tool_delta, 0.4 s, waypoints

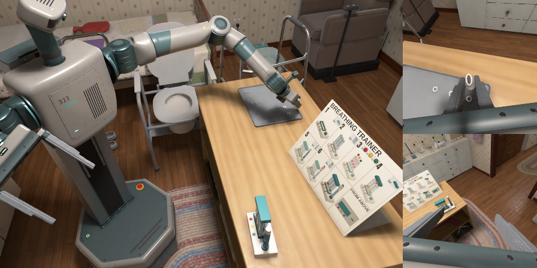R -328 529 378, 75 62 -24, -49 28 -82, 128. L 410 955 1158, 54 77 34, 54 0 -84, 24. Base. Camera 1780, -5 70 71, 100 7 0

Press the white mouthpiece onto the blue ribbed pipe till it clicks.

R500500500 L502511478497500504489
